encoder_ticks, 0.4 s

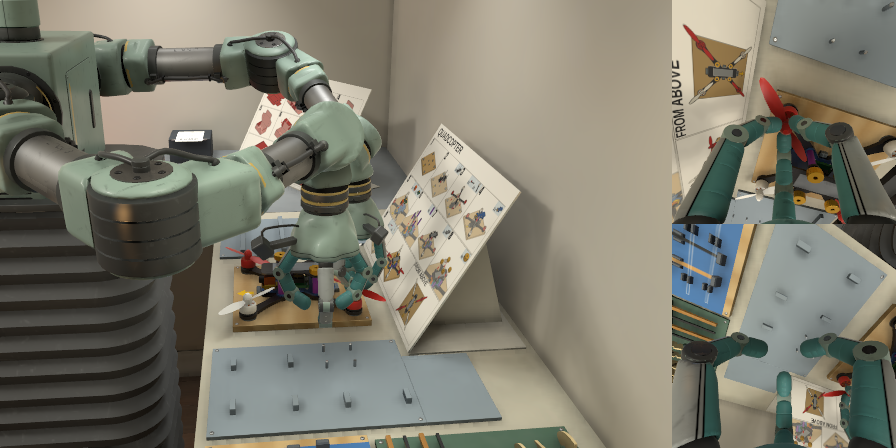R joints 86 57 -84 112 -129 114 111, 453 -298 127, 0 0 -100, 6 100 0, 40, tips 0 -28 133, 24 14 133, -24 14 133. L joints 96 -4 -113 72 -104 80 -82, 532 -84 64, 7 -1 -100, -68 -73 -4, 10, tips 0 15 147, 10 -6 146, -11 -6 147. Torso joints 367. Base. Camera 364 -1097 572, 12 92 -37, 99 -12 2
3023,2697,1094,3327,580,3342,3315,40,0,-28,133,24,14,133,-24,14,133,3138,2003,766,2864,870,2964,1114,10,0,15,147,10,-6,146,-11,-6,147,367,0,0,2048

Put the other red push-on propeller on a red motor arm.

3023,2697,1094,3327,580,3342,3315,40,0,-28,133,24,14,133,-24,14,133,3136,2009,765,2878,862,2956,1138,0,0,8,143,4,-1,143,-5,0,143,367,0,0,2048
